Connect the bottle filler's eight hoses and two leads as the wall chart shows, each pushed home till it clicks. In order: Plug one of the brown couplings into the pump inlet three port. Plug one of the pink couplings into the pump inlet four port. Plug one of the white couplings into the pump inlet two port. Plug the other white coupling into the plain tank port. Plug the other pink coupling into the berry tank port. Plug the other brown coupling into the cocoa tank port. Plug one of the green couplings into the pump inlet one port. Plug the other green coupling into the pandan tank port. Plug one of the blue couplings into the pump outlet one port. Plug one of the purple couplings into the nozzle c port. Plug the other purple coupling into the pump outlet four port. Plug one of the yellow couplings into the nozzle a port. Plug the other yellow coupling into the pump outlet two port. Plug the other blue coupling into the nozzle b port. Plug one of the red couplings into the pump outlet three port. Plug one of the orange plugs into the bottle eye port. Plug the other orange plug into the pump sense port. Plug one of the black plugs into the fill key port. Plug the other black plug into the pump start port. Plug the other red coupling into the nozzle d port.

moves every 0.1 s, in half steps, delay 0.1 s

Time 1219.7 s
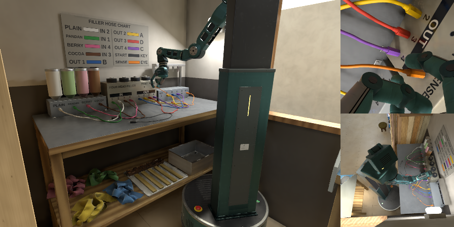C515 R476545604464590526446458573024t500529606i513508651m486508651e542484565

Ri487493493m514492493
R500500498i480489487m520489487
Ri480489486m520488486
hold
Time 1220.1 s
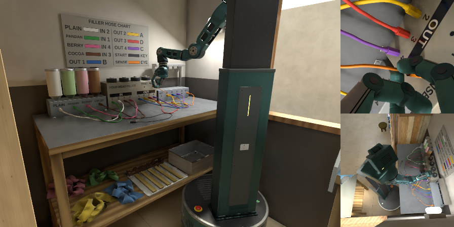C515 R476545604464590526446458573015t500529606i507504650m492505650e542484565

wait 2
R494500510496500506500
R485498519492500510500
R481496525498502504500
R475494529508502494500
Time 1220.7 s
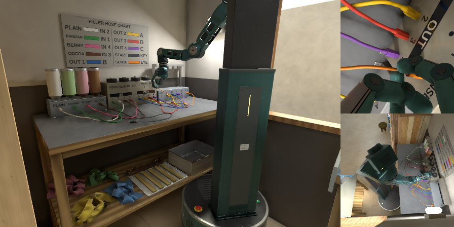C515 R476545604462590522447459574015t500529606i507504650m492505650e542483566

R473496527512500488500
R471494531514500491500
R471494533506502500500
R471494535498502512500
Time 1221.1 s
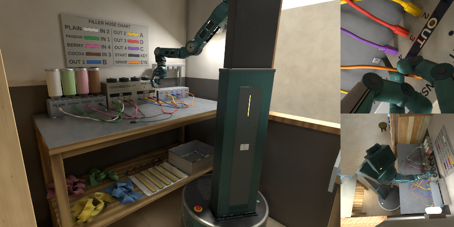C515 R475545605469591527444460572015t500529606i507504649m492505649e536479568

R471496539493500518500
R468496541495502518500
R467494539506502506500
R467494537514502495500
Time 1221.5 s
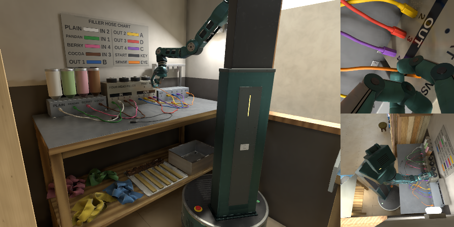C515 R474544606464591521446461575015t500529606i507504649m492505649e538479570

hold
R469496535506502506500
R477498525
R487500516
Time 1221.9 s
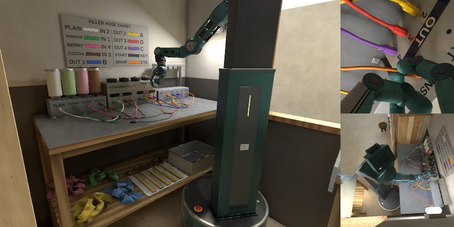C515 R474544606467591524445461573015t500529606i507504649m492505649e536479569

R494502508
R498502502
R498502502
R498502504
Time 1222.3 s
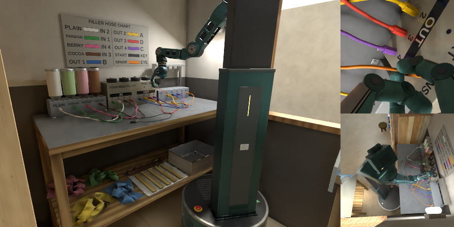C515 R475544605465590526446458573015t500529606i507504649m492505649e540483566

hold
hold
Ri497498496m504498496
Ri511506499m489506499
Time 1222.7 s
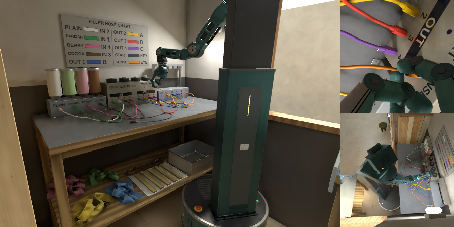C515 R475545605465590526446458573015t500529606i507504649m492505649e540483566

hold
Ri511507498m489507498
Ri511506501m490506501
Ri505503503m495503503
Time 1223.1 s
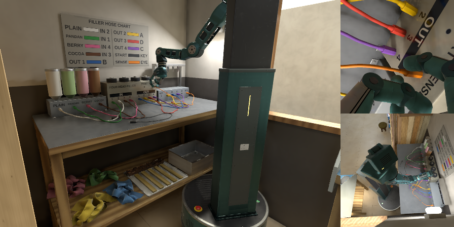C515 R474545606465590526446458573029t500529606i517510648m483510648e540483566

Ri501501504m499501504
Ri498499504m502499504
Ri498499502
hold
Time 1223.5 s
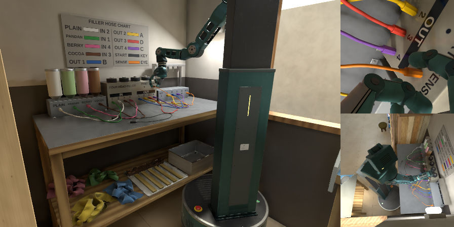C515 R474545605465590526446458573036t500529606i522513651m478513651e540483566

hold
R507486486512502498500
R515474469524508497500
R522486443524520497500
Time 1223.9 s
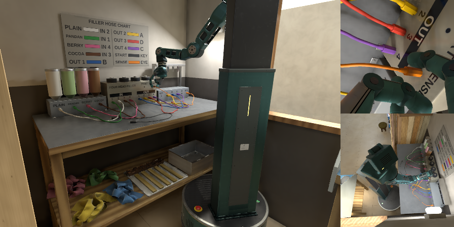C515 R475544605465589529446456572035t500529606i521512652m479512653e541484564

R525506421518530499500
R525524411514538501500t500500501
R523534411510540502500
R521538415506540502500
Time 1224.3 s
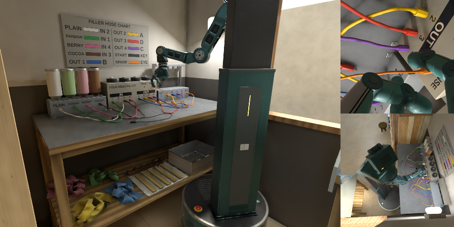C515 R480544590475584548461445574035t500529606i521512652m479512653e549492550

R521536419504538502500
R516526437504530502500
R512518458502520502500
R507510478500510502500
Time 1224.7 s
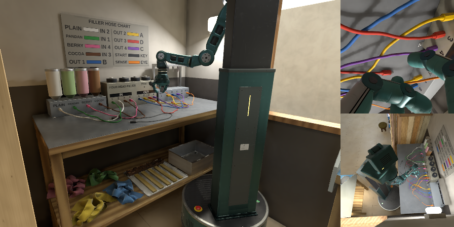C515 R485551573488581558483441579034t500529607i521512652m479512653e554495542

hold
hold
hold
B499500500
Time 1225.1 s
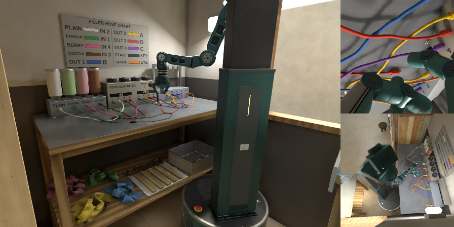C515 R486552570490581558487441580035t500529607i521512652m479512653e555496541

B490500500
B475500500
B460500500
B453500500
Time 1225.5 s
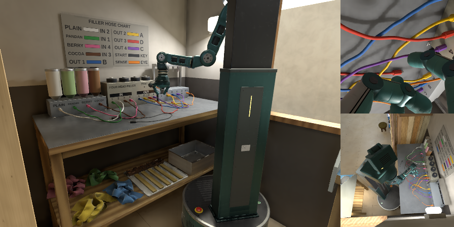C515 R486553567490581557487442580034t500529607i521512652m479512653e555496536

B454500500
B463500500
B479500500
hold
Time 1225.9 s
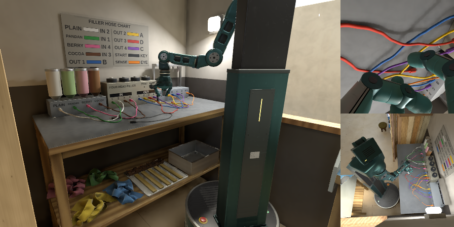C515 R490552545490580559487441579035t500529607i521512652m479512653e558496517

hold
hold
hold
hold
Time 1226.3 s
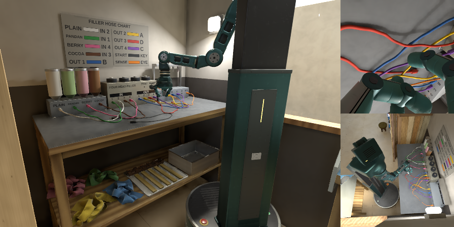C515 R490552547490581558487441580035t500529607i521512652m479512653e559496516

hold
hold
hold
R513512484490490498500
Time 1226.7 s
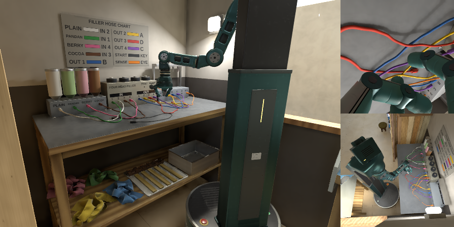C515 R490552545490581558487441580035t500529607i521512652m479512653e559496516

R530522459482480495500
R542530440474470493500
R549534432470466491500
R542532444474470489500
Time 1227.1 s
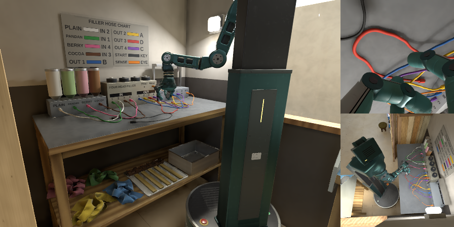C515 R495557537485588546474452583035t500529607i521512652m479512653e564497515

R527524461480478491500
R511512480
R504504494496498498500
hold
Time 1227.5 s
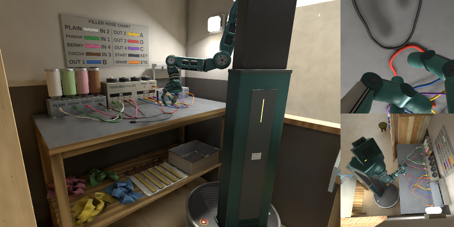C515 R501562528484594531457465584034t500529607i521512652m479512653e568499515

hold
hold
hold
R498500502
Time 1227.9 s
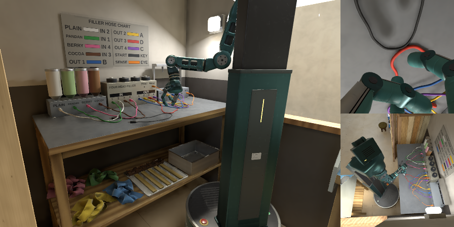C515 R502562528484594530457466584035t500529607i521512652m479512653e568499515

R498500502
hold
hold
R504514496
